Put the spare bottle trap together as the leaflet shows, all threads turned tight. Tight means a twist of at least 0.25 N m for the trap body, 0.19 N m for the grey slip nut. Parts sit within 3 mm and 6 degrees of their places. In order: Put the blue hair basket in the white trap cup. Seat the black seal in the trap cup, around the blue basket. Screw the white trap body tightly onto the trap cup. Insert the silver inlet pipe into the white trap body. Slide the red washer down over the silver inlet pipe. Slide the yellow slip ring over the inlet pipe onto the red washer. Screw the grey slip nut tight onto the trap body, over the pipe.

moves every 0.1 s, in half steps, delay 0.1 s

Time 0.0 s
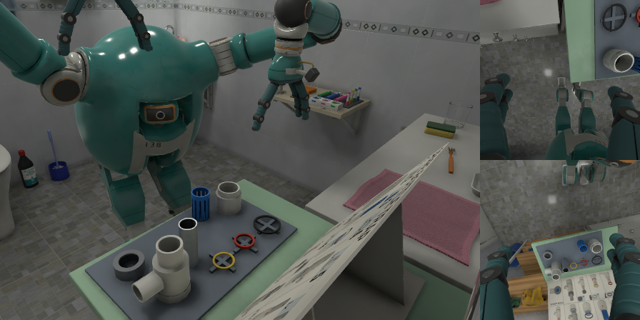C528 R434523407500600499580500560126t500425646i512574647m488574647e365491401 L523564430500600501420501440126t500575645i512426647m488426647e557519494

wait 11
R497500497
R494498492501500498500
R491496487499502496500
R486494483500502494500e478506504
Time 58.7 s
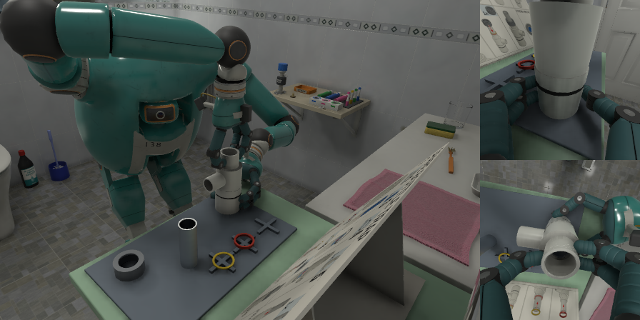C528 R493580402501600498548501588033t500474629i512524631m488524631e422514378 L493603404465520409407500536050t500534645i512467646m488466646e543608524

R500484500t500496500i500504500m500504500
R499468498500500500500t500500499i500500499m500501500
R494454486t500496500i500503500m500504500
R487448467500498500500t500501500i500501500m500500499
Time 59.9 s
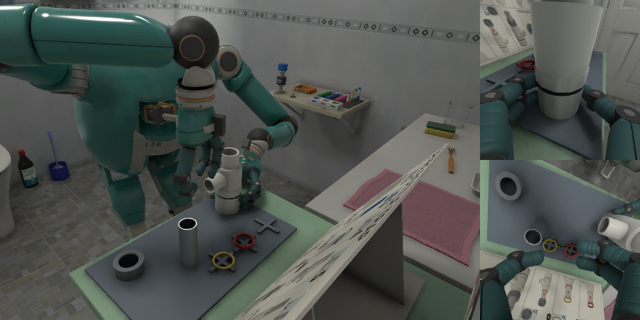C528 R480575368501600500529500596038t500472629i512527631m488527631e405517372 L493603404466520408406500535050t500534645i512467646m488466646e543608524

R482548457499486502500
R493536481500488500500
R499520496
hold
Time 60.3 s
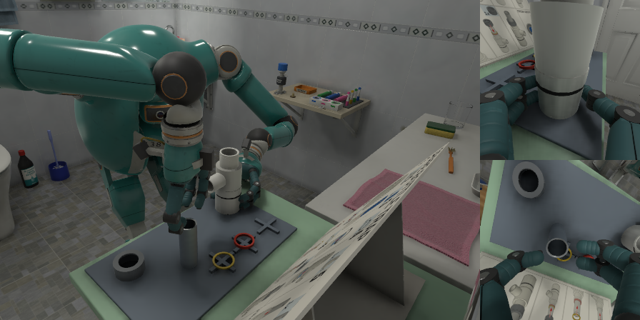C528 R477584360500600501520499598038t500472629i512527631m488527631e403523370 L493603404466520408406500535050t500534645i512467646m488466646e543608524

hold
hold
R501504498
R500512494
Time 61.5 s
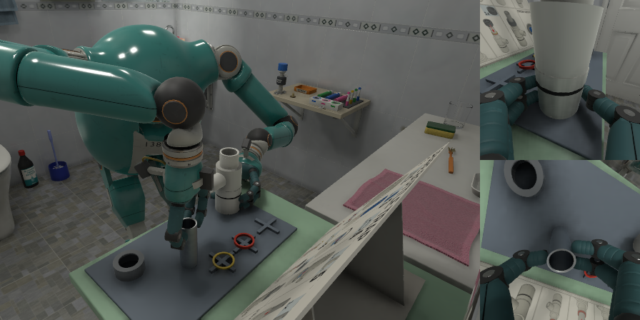C528 R477592359500600500520499598028t500477629i512522631m488522631e403527369 L493603404466520408406500535050t500534645i512467646m488466646e543608524

R500500500t500501499i500496499m500496499
Rt500504498i500494498m500494498
Rt500505500i500495500m500495500
Rt500501500i500499500m500499500
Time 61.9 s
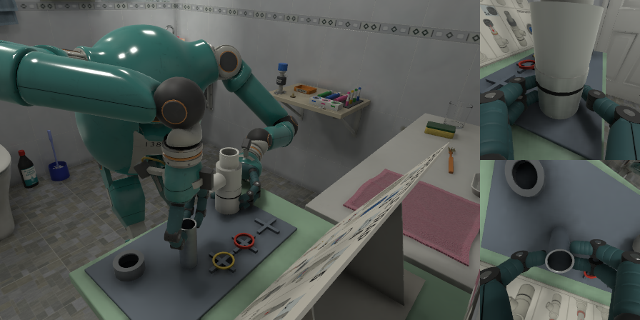C528 R477592359500600501519499598026t500477629i512519630m488519630e403527369 L493603404466520408406500535050t500534645i512467646m488466646e543608524

R500498500t500503499i500498499m500498499
R500490500500498500500t500506497i500496497m500496497
R502476501500496500500
R504452507500486500500t500507497i500495498m500494498
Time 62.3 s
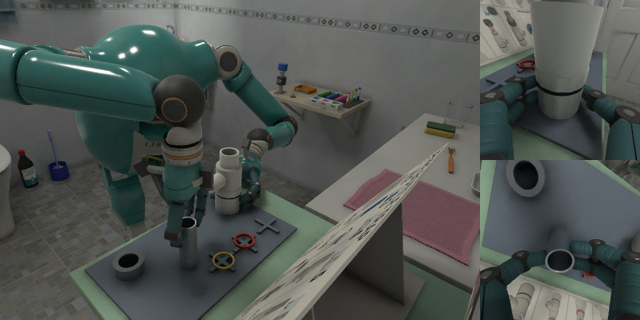C528 R477590359500600501518499598025t500477629i512519630m488519630e403527369 L493603404466520408406500535050t500534645i512467646m488466646e543608524

R509432519500476500500t500507498
R514420536500470500500
R520416550500468500500i500494498e516458517
R525420562500468500500
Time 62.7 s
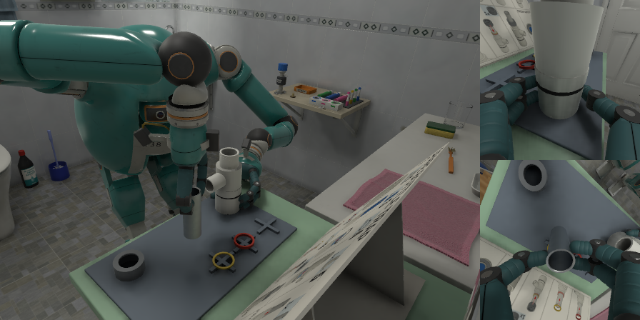C528 R479576365500600500501500600024t500478629i512519631m488519631e404522370 L493603404466520408406500535050t500534645i512467646m488466646e543608524

R529426571500468500500
R529432576500468500500
R530438580501470498500
R533444583501470498500
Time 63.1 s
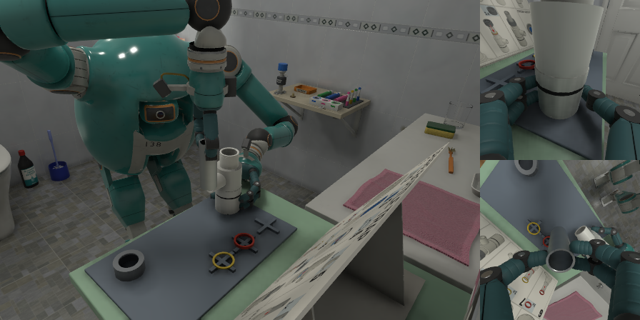C528 R485560380500600500477500597024t500478629i512519631m488519631e410514375 L493603404466520408406500535050t500534645i512467646m488466646e543608524

R533454585500468500500
R531470578500468500500
R525488568500470500500
R516506543502474501500
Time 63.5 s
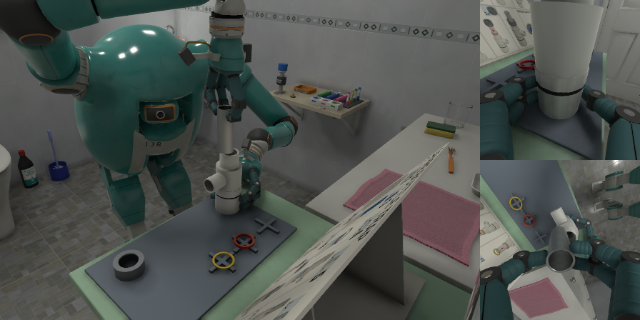C528 R492552397500600500455500589024t500478629i512519631m488519631e419508380 L493603404466520408406500535050t500534645i512467646m488466646e542608524

R509516519502478499500
R503514503501488498500
hold
hold
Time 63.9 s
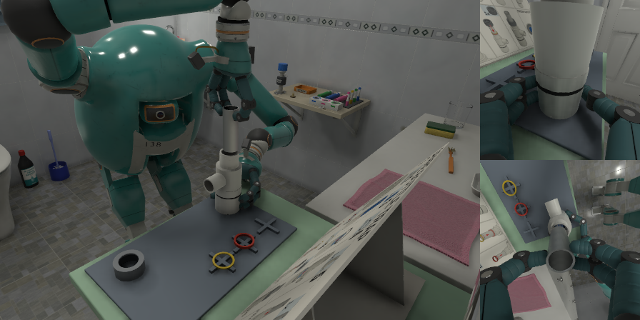C528 R494554402500600500444500583024t500478629i512519631m488519631e422510381 L493603404466520408406500535050t500534645i512467646m488466646e543608524

hold
R500502500501500502500
R499504502503500505500
R499510502
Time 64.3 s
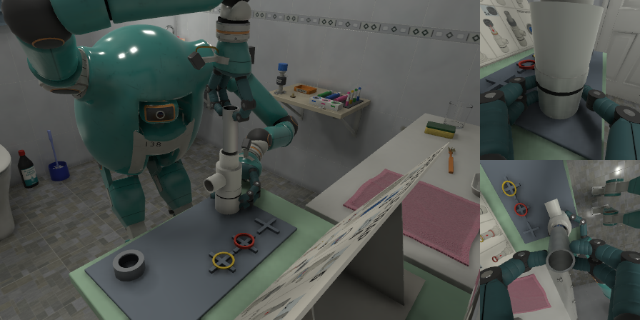C528 R493554402499600501444499583024t500478629i512519631m488519631e422510381 L493603404466520408406500535050t500534645i512467646m488466646e543608524

R500518500501500502500
R500528500499500502500e501506498
R500534500e499506498
R499530502
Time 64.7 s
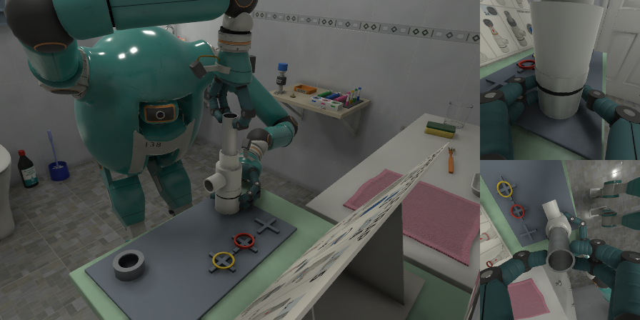C528 R493559402497600501444497583024t500478629i512519631m488519631e423511381 L493604404466520408406500535050t500534645i512467646m488466646e543608524

R500524500
R500516500
R500510500
R500504500
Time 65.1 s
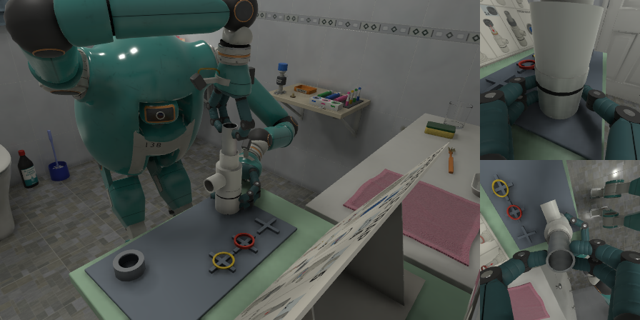C528 R493564402497600501444497583024t500478629i512519631m488519631e423513380 L493603404466520408406500535050t500534645i512467646m488466646e543609524

hold
hold
R500502500t500503499i500497499m500497499
R500502500500498500500t500499500i500499500m500499500
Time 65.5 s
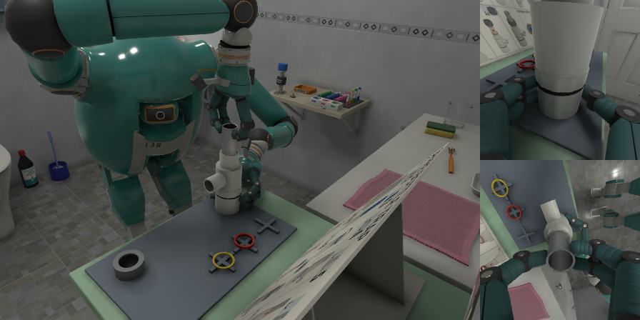C528 R493564402497600501444497583024t500478629i512519631m488519631e423513380 L493604404466520408406500535050t500534645i512467646m488466646e543609524

R500502500500496500500t500498500i500502500m500502500
R500498500500496500500t500499500i500501500m500501500
R500482500500496500500t500499500i500502500m500502500
R501466496500492500500t500501500i500501500m500501500
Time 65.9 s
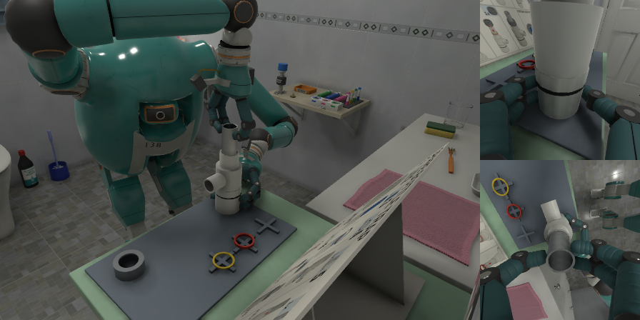C528 R493564402497600501442497581027t500476629i512521631m488521631e423513380 L493604404466520408406500535050t500534645i512467646m488466646e543609524

R506454479501482498500t500491501i500509500m500509500
R512454453499472498500t500493501
R520478427499466498500t500494500
R527510412499464498500
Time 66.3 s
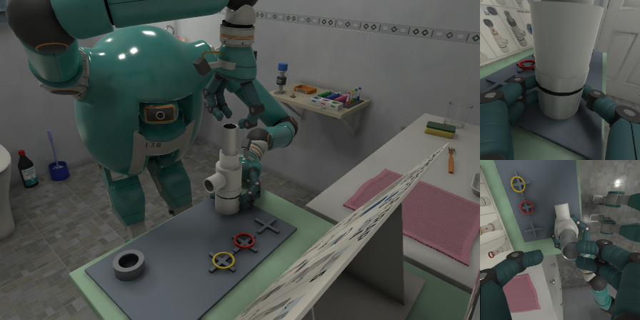C528 R495554395498600501430498571041t500470630i512528631m488528631e423511381 L493603404466520408406500535050t500534645i512467646m488466646e543609524

R527546412499464498500
R521568425499466496500
R515588442499470496500
R511598457499478498500
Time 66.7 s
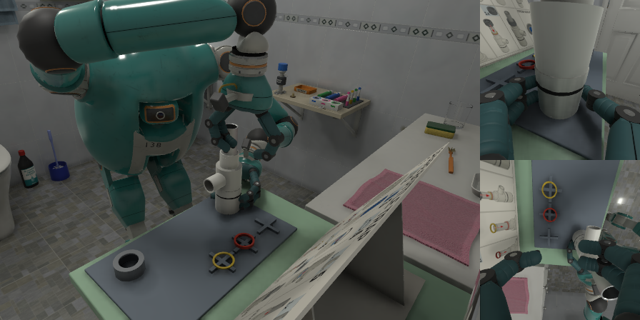C528 R500565378499600501414499551043t500469629i512530631m488530631e426519379 L493604404466520408406500535050t500534645i512467646m488466646e543609524

R509604469498488499500
R506604479
R504604487e501544490
R502600492
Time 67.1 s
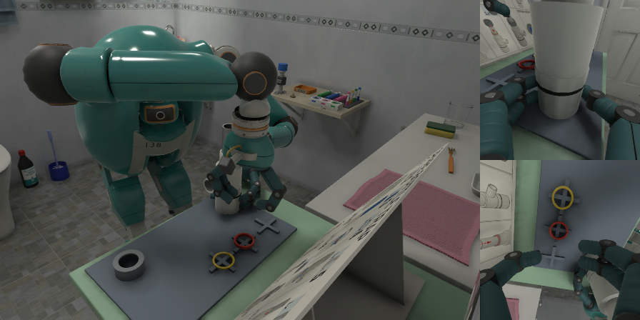C528 R502587372499600500410499544043t500469629i512530631m488530631e427530375 L493604404466520408406500535050t500534645i512467646m488466646e543609524

R501578496
R500550500
R500522500
hold
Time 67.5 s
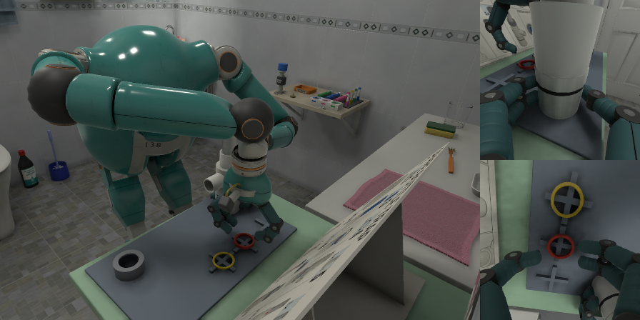C528 R502602371500600500410500544043t500469629i512530631m488530631e428538374 L493604404466520408406500535050t500534645i512467646m488466646e543609524

R499500502
hold
hold
R502502501
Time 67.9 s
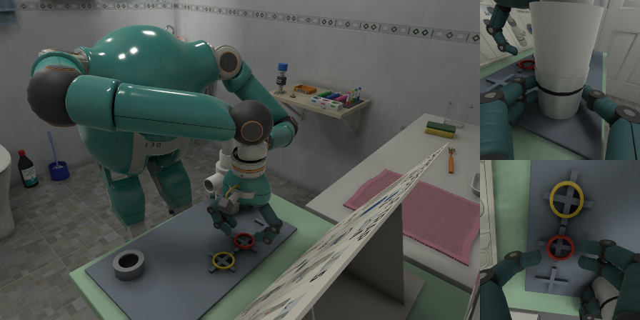C528 R502602371500600500410500544043t500469629i512530631m488530631e427538374 L493604404466520408406500535050t500534645i512467646m488466646e543609524

R503506503
R503514505
R501520504
R501520502500502500500
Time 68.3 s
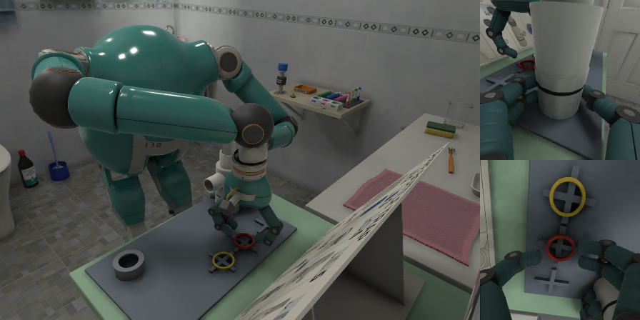C528 R503604372500600500410500544043t500469629i512530631m488530631e428539374 L493604404466520408406500535050t500534645i512467646m488466646e543609524

R500516500t500506500i500495499m500495499
Rt500507500m500494499
Ri500495500
Ri500495500m500495500
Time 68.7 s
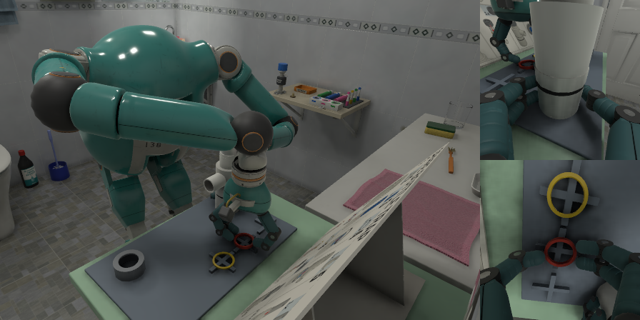C528 R503607372500600500411500545034t500474629i512526630m488526630e428541374 L493604404466520408406500535050t500534645i512467646m488466646e543609524

R500500500500498500500t500497500i500499500m500500501
Rt500499499m500499499
Rt500500499i500499499m500499499
Rt500503499i500498499m500497499
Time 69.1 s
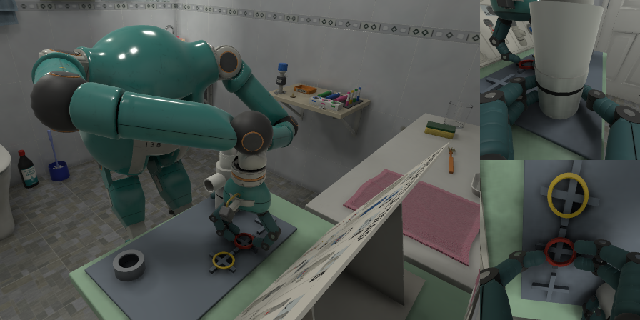C528 R503607372500600500410500544033t500474629i512524630m488524630e428541374 L493604404466520408406500535050t500534645i512467646m488466646e543609524

hold
R500498500i500498500
R500488500
R501472498500498500500
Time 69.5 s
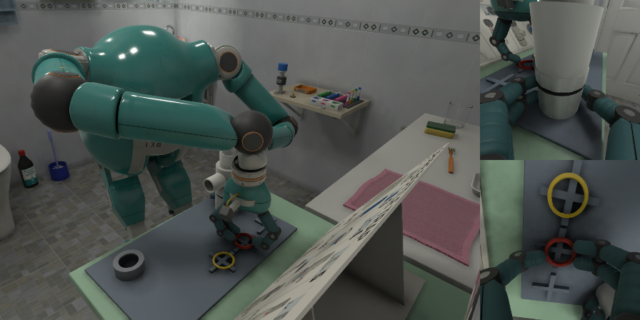C528 R503607372500600500410500544032t500474629i512524630m488524631e428541374 L493604404466520408406500535050t500534645i512467646m488466646e543609524

R501446498500496500500i500497499m500497499
R500422500501492498500
R499402502500490500500
R499392504500488500500
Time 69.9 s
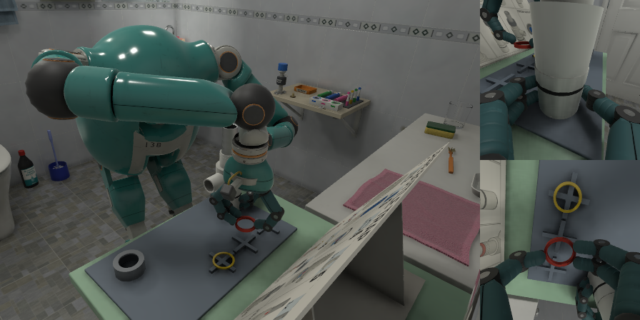C528 R503593372500600500408500540032t500474629i512523630m488523631e427536374 L493604404466520408406500535050t500534645i512467646m488466646e543609524

R498390514500490500500
R492394525500490500500
R487400542500488500500
R482408559500488500500e488448513
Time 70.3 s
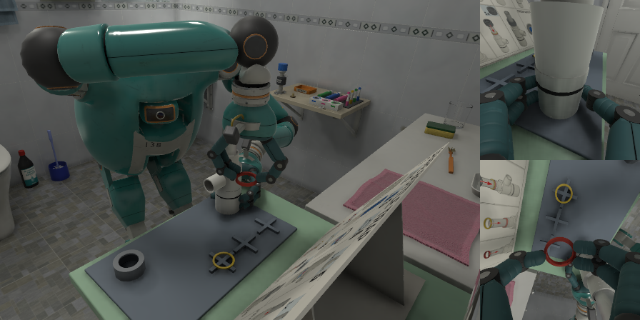C528 R502570376500600500406500533032t500474629i512523630m488523631e427525377 L493604404466520408406500535050t500534645i512467646m488466646e543609524

R475424574499490502500e486452512
R473438584502490501500e484460510
R472464586502490501500e486472506
R476486578502490501500
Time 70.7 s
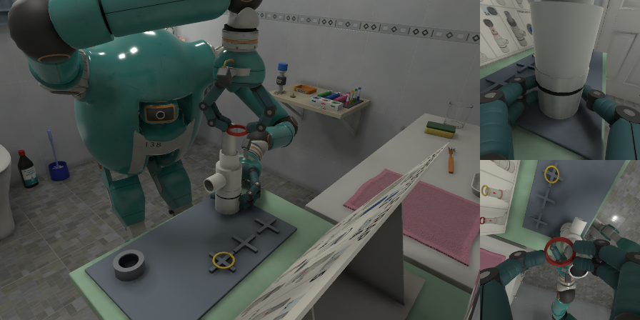C528 R497556390500600500403500526032t500474629i512523630m488523631e424515379 L493604404466520408406500535050t500534645i512467646m488466646e543609524

R484506554502492501500
R492518525502494501500
R498516506
R500508500500498500500
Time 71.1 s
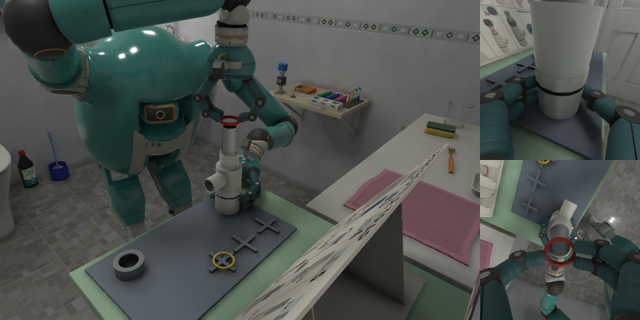C528 R493556402500600500402500520032t500474629i512523630m488523631e422513379 L493604404466520408406500535050t500534645i512467646m488466646e543608524

hold
hold
R500502500498500501500
R502506501
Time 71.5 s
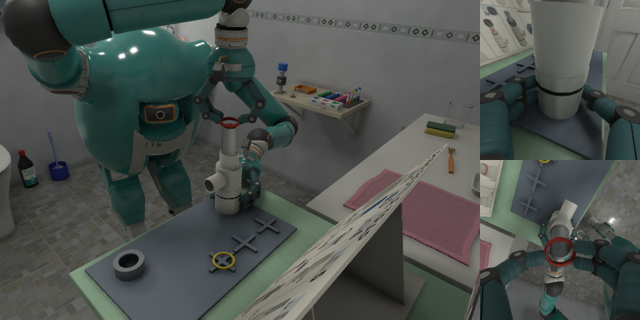C528 R493557402500600500402500519032t500474629i512523630m488523631e422513379 L493604404466520408406500535050t500534645i512467646m488466646e543608524

R502512501498500499500
R500520500498500499500
R500528500
R500536500
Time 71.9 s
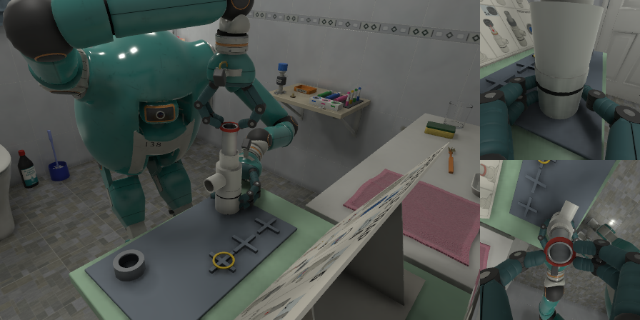C528 R493560402500600498402500519032t500474629i512523630m488523630e423514379 L493604404466520408406500535050t500534645i512467646m488466646e543608524

R500544500
R499544502
R499538502
R502530501
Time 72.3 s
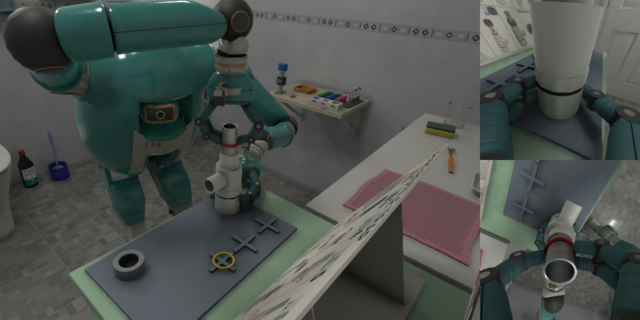C528 R493569402500600498402500519032t500474629i512523630m488523630e423518377 L493604404466520408406500535050t500534645i512467646m488466646e543608524

R500520500
R500512500
hold
hold
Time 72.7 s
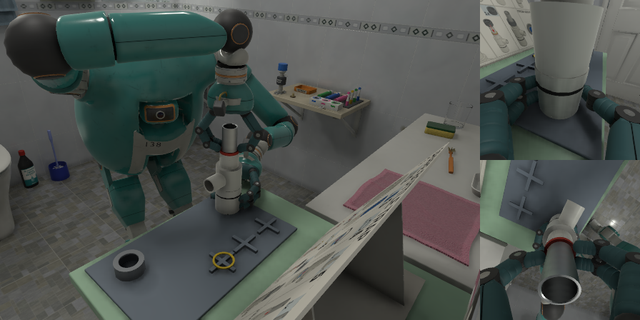C528 R493573402500600498402500519032t500474629i512523630m488523631e423521376 L493604404466520408406500535050t500534645i512467646m488466646e543608524

Ri500498499m500498499
R500502500500498500500t500501500i500499500m500499500
R500500500500496500500t500499500i500501500m500501500
R500496500
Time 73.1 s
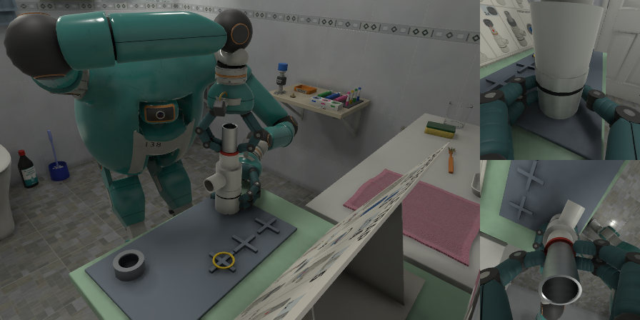C528 R493573402500600498402501518032t500474629i512523630m488523631e423521376 L493604404466520408406500535050t500534645i512467646m488466646e543608524

R500482500500498500500t500498500i500502500m500502500
R500464500500496500500t500496500i500505500m500505500
R499436496500486500500
R500418487500474500500
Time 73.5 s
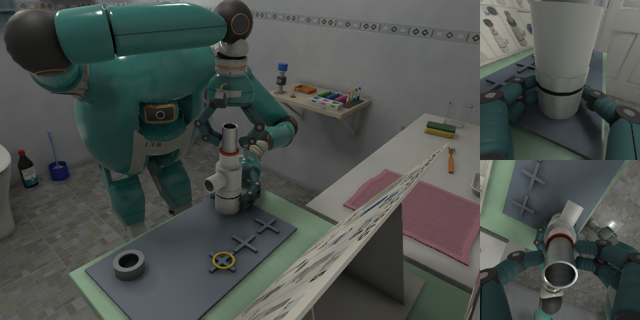C528 R493568402500600498401500515038t500471629i512526631m488526631e423519377 L493604404466520408406500535050t500534645i512467646m488466646e543608524

R501434463500468500500
R501468435500466500500e488494498
R498508416501464498500
R498538410501464498500
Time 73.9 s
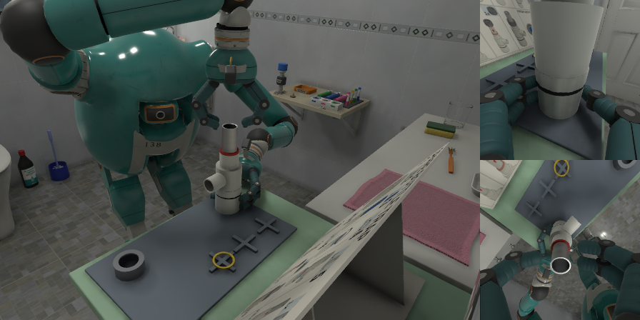C528 R494556392500600499400500491042t500470629i512529631m488529631e422515378 L493604404466520408406500535050t500534645i512467646m488466646e543609524

R498560411500464500500
R500572418498462499500
R499582427498462499500
R499586435498464499500
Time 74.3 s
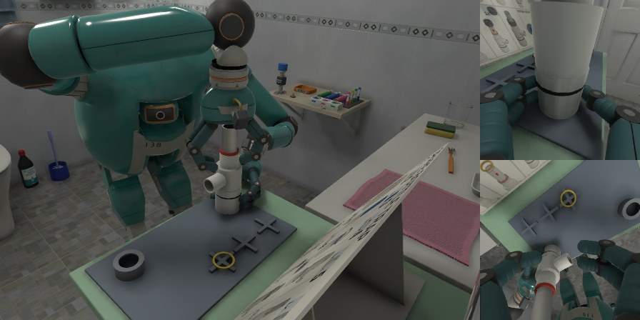C528 R493569374500600500407500464042t500470629i512529631m488529631e419524374 L493604404466520408406500535050t500534645i512467646m488466646e543609524

R498592445501464498500
R499596454501464498500
R500598465498464499500
R501594477498464499500
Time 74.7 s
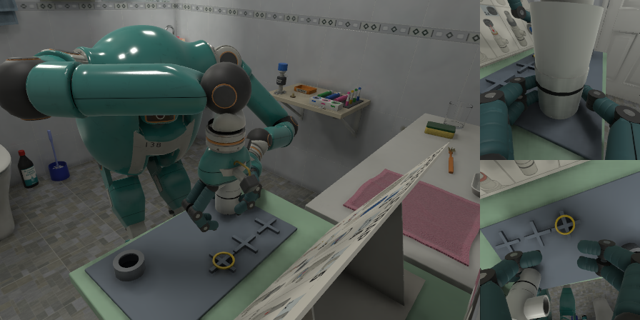C528 R493590362500600501420501440042t500470629i512529631m488529631e418535371 L493604404466520408406500535050t500534645i512467646m488466646e543609524

R499574489500470500500
R499548496500478500500
R501524498498488499500
Li500528491m500528492
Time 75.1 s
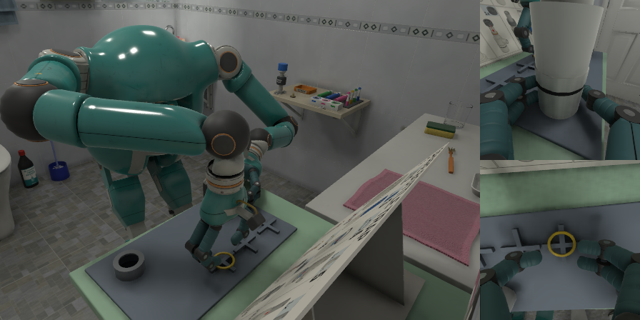C528 R493603360500600501434500425042t500470629i512529631m488529631e419543370 L493604404466520408406500535050t500534645i512467646m488466646e543609524

hold
R500498500500500500500
hold
hold
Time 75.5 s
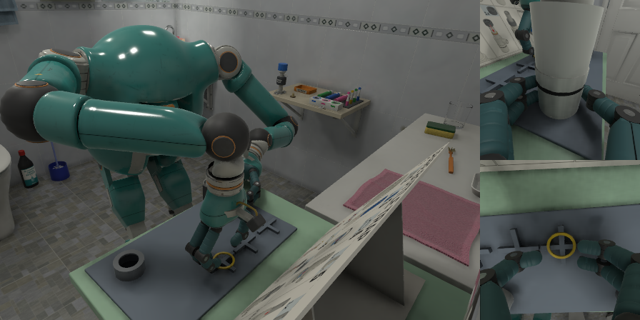C528 R493604360500600500434500425042t500470629i512529631m488529631e418544370 L493604404466520408406500535050t500534645i512467646m488466646e543609524

R500502500
R502506499
R503514497e506500502
R501518496
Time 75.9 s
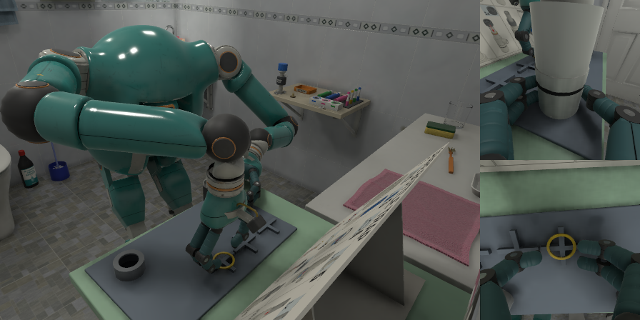C528 R493604359500600500434500425042t500470629i512529631m488529631e419544370 L493604404466520408406500535050t500534645i512467646m488466646e543609524

R500514500
R500512500
R500506500
R500502500
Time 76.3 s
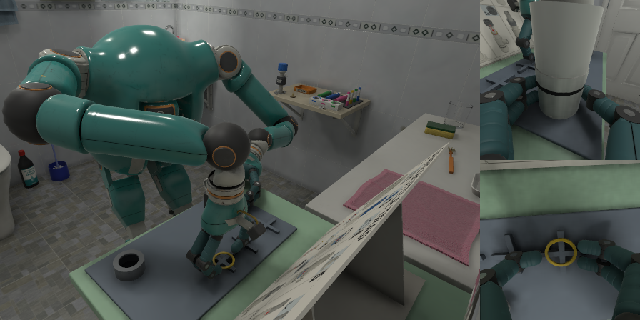C528 R494608359500600500434500425042t500470629i512529631m488529631e419545370 L493604404466520408406500535050t500534645i512467646m488466646e543609524

hold
hold
R500502500
hold
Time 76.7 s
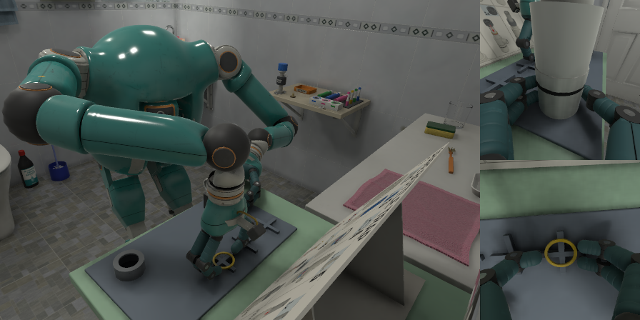C528 R494608359500600500434500425042t500470629i512529631m488529631e419545370 L493604404466520408406500535050t500534645i512467646m488466646e543609524

R500504500
hold
Rt500500501
hold
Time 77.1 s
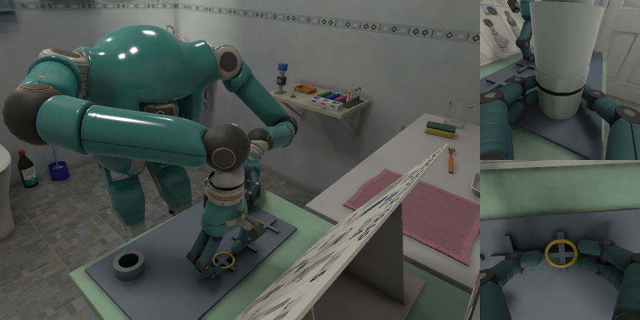C528 R494608359500600500434500425042t500470629i512529631m488529631e419545370 L493604404466520408406500535050t500534645i512467646m488466646e543609524

hold
hold
R500500500
R500498500t500504501i500496500m500496500
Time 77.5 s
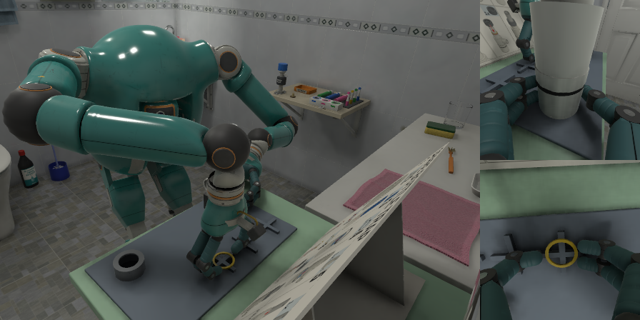C528 R494608359500600500434500425041t500470629i512529631m488529631e419545370 L493604404466520408406500535050t500534645i512467646m488466646e543609524

R500498500500502500500t500505500i500495500m500495500
Rt500505500i500495500m500495500
Rt500503500i500495500m500495500
Rt500499500
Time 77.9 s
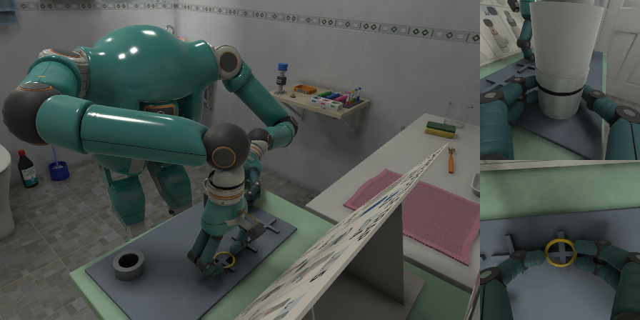C528 R494608359500600500434500425033t500474630i512524631m488524631e419545370 L493604404466520408406500535050t500534645i512467646m488466646e543609524

Rt500499499i500499499m500499499
R500500500500498500500t500500499
R500490500t500503499i500499499m500498499
R500476500
